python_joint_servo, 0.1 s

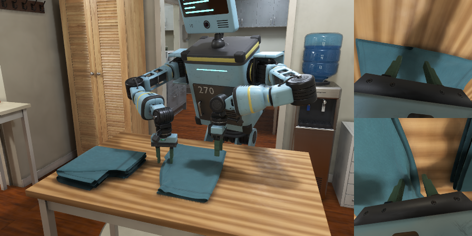R joints 97 17 -98 86 78 -77 44, 484 -42 25, -1 1 -100, 46 -89 -1, 46. L joints 107 43 -105 124 -102 78 9, 377 168 84, 0 1 -100, 96 28 0, 57. Torso joints 454. Base. Camera 1382 670 551, -78 -56 -28, -58 81 -1
right.servo_j([1.689, 0.288, -1.710, 1.496, 1.361, -1.343, 0.771])
right.gripper.move(0.046)
left.servo_j([1.867, 0.753, -1.825, 2.162, -1.782, 1.357, 0.150])
left.gripper.move(0.057)
torso.move(0.454)
base.move(0.000, 0.000, 0.000)

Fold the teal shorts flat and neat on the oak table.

right.servo_j([1.707, 0.292, -1.713, 1.511, 1.377, -1.349, 0.726])
left.servo_j([1.865, 0.753, -1.826, 2.161, -1.782, 1.356, 0.150])
